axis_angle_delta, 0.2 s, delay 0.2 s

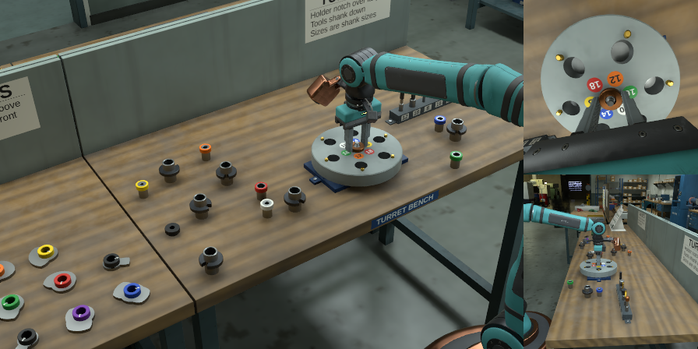R 596 111 66, 1 0 -100, 0 100 0, 38. Base. Camera -675 1038 1102, 72 -37 -59, -47 -88 -3

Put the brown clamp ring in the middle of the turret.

position: 0.0 -0.1 -0.1; gripper: 5.9
base: 0.0 0.0 0.0
